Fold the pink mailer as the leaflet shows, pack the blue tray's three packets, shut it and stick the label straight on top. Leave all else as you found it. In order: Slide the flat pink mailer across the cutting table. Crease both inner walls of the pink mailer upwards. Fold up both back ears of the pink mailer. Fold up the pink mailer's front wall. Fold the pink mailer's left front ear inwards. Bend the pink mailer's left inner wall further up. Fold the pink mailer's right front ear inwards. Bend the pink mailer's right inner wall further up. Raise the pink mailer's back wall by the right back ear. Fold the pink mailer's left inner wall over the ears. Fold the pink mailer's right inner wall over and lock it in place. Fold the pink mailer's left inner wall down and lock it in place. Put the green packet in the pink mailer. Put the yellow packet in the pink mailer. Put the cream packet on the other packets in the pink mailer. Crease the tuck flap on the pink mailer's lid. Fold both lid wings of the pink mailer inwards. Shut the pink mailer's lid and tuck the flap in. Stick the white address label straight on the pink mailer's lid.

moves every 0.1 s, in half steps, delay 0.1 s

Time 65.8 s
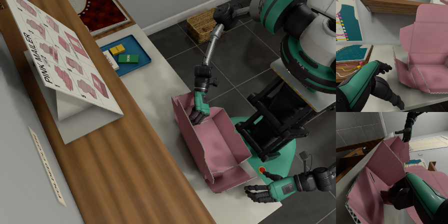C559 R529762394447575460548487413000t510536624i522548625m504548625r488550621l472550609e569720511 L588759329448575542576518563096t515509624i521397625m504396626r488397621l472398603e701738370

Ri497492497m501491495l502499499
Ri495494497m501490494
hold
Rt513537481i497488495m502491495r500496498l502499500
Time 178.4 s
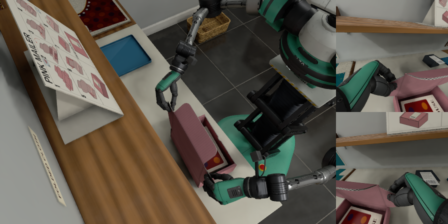C559 R505723388518574436405497470000t515541624i520554625m504554625r488553622l472551609e548697506 L538723320462574555584503554000t516461624i521448625m505449625r487450622l473451609e649720332

R519500502497540499500 L515500513501458502500
R518502500497542499500 L513502514501458502500
R520502500497542499500e499524474 L511502515503460501500i499510496m500506497r501505497
R519502498497542499500 L509502515503460501500
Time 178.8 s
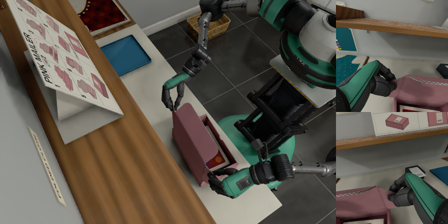C559 R508723388499573432400496498000t515541624i520553625m504554625r488554622l472551609e549702506 L540723322447574542565504576000t515461624i521448625m505449625r487449622l473451609e656726336

R519502498497540499500 L508502516504458503500
R520502495499540498500 L509502518504458503500
R519502493499540498500 L507502519503458501500
R518502491497542499500 L507502519503458501500
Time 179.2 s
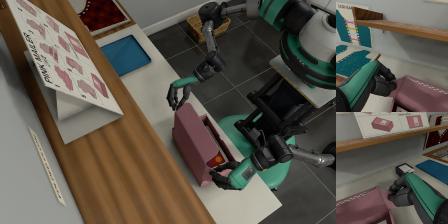C559 R511723388480572434403496525000t515541624i520554625m504554625r488554622l472551609e549707498 L542723324436572526541504591000t515461624i521448625m505449625r487449622l473451609e657731342

R518504491497542499500r501494497 L505502520504458500500
R519504489497540499500 L503502521505458502500
R519504489497540499500e503518428 L500502520503458501500
R517504485497538499500e504512425 L499502525503462501500e469502528
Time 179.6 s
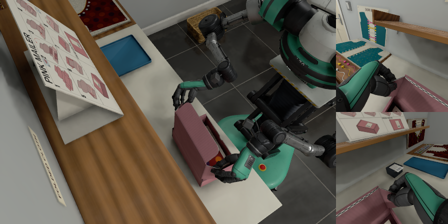C559 R513723387462571441414497551000t515541624i520554625m504554625r488554622l472551609e550713486 L543723327430571507513503599000t515461624i521448625m505449625r487449621l473451609e653735351

R524504471498528501500e508510428 L492504539501474502500e475496512
R533506458497514504500e510512438 L486506551499486507500m500507497r501503499e485500511
R542514471492504515500 L500512547494496516500e522518523
R545522492488498526500t501518492m500497499r499501501 L520522537489500527500t500482493e563530530
